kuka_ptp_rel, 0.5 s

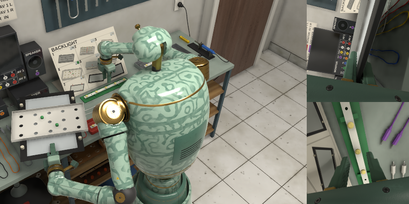R joints 88 12 -84 62 109 -104 -8, 610 -81 81, 0 0 -100, -100 0 0, 34. L joints -35 10 44 115 150 -65 8, 308 408 112, 93 -38 0, 1 1 -100, 7. Torso joints 234. Base. Camera -702 751 1314, 55 -50 -67, -63 -77 6

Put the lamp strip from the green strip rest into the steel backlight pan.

R: PTP_REL {A1 -4.12, A2 -3.03, A3 -0.03, A4 -5.64, A5 -5.81, A6 5.34, A7 -5.04}
L: PTP_REL {A1 -0.02, A2 -0.02, A3 0.00, A4 0.05, A5 -0.02, A6 0.02, A7 0.00}
L: GRIP(0.0)
